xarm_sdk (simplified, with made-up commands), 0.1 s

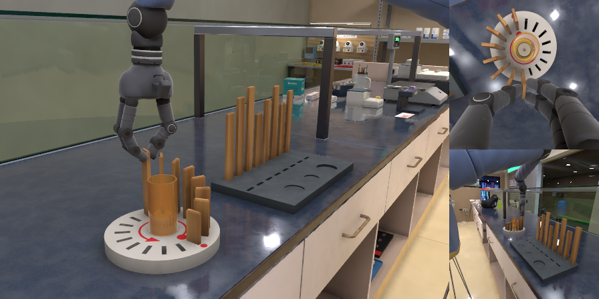R 763 219 177, 4 3 -100, 47 88 4, 3, tips 0 -14 176, 15 12 178, -15 11 178. Base. Camera 222 863 423, 46 -84 -28, -87 -49 2
arm.set_servo_cartesian([763.4, 219.1, 177.5, 177.4, 1.1, 151.9])
arm.set_gripper_position(17)
arm.move_thumb(0.0, -13.7, 176.4)
arm.move_index(15.2, 12.1, 177.6)
arm.move_middle(-15.2, 11.4, 177.9)
base.move(0.0, 0.0, 0.0)

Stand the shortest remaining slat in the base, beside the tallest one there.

arm.set_servo_cartesian([763.1, 219.3, 176.2, 177.5, 1.1, 151.9])
arm.set_gripper_position(0)
arm.move_thumb(0.0, -2.3, 171.4)
arm.move_index(15.2, 4.7, 174.5)
arm.move_middle(-15.2, 2.4, 174.2)
